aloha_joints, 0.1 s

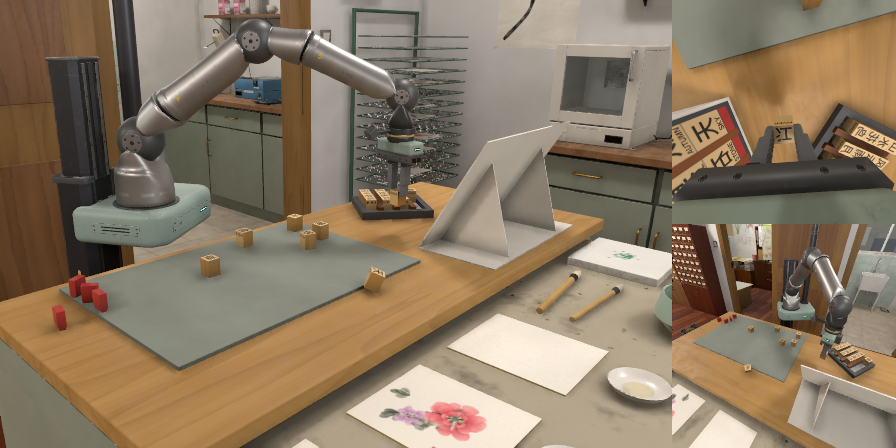R joints -6 46 -2 69 1 65 -46, 680 61 109, 0 0 -100, -78 63 0, 27. Torso joints 511. Base. Camera 835 -1341 468, -21 93 -30, 98 22 1
[-0.112, 0.802, -0.029, 1.199, 0.019, 1.140, -0.806, 0.24, 0.511, 0.000, 0.000, 0.000]

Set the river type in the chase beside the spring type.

[-0.166, 0.844, 0.042, 1.121, -0.037, 1.176, -0.970, 0.00, 0.511, 0.000, 0.000, 0.000]
